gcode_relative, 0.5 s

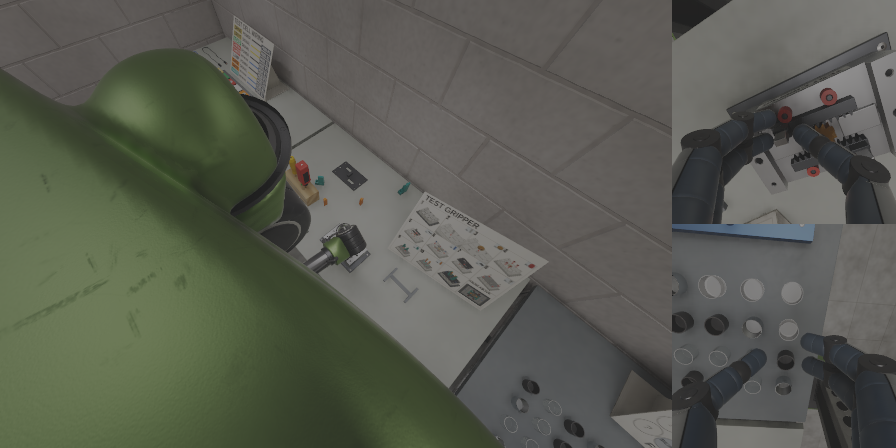R 250 -690 183, 0 0 -100, -99 -17 0, 30, tips 0 -24 146, 12 23 146, -12 23 146. L 294 246 72, -6 -7 -100, 52 85 -9, 15, tips 0 17 145, 12 -15 147, -12 -16 147. Base. Camera 72 44 930, 29 33 -90, 75 -66 0

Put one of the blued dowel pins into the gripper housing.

T1 G91 G1 X0.0 Y0.0 Z0.0 A0.0 B0.0 C0.0 S30.5
T2 G91 G1 X1.1 Y5.6 Z58.0 A0.1 B0.0 C1.6 S12.8
T2 M100 (thumb) 0.0 -1.9 -0.5
T2 M100 (index) 0.0 2.4 -0.7
T2 M100 (middle) 0.0 1.0 -0.7
